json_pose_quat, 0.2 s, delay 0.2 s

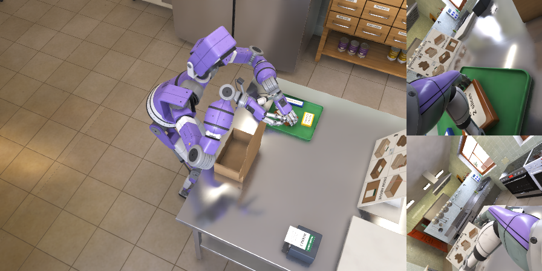R 514 -148 480, 76 62 -16, 61 -78 -14, 96, tips 15 -12 123, 21 106 124, 4 106 125, -13 107 122. L 497 180 16, 16 26 -95, -85 53 0, 96, tips 15 21 117, 21 -115 119, 4 -115 121, -12 -114 118. Base. Camera 689 -1179 1753, -26 50 -82, 91 42 -3
{"right": {"position": [0.514, -0.148, 0.480], "rotation": [0.261, -0.735, -0.203, -0.592], "gripper": 0.096, "thumb": [0.015, -0.012, 0.123], "index": [0.021, 0.106, 0.124], "middle": [0.004, 0.106, 0.125], "ring": [-0.013, 0.107, 0.122]}, "left": {"position": [0.497, 0.180, 0.016], "rotation": [0.135, -0.477, 0.865, 0.073], "gripper": 0.096, "thumb": [0.015, 0.021, 0.117], "index": [0.021, -0.115, 0.119], "middle": [0.004, -0.115, 0.121], "ring": [-0.012, -0.114, 0.118]}, "base": [0.000, 0.000, 0.000]}

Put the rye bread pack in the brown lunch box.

{"right": {"position": [0.514, -0.148, 0.481]}, "left": {"position": [0.497, 0.180, 0.018], "rotation": [0.135, -0.477, 0.865, 0.075], "thumb": [0.015, 0.017, 0.120], "index": [0.021, -0.110, 0.122], "middle": [0.004, -0.106, 0.125], "ring": [-0.012, -0.105, 0.122]}}
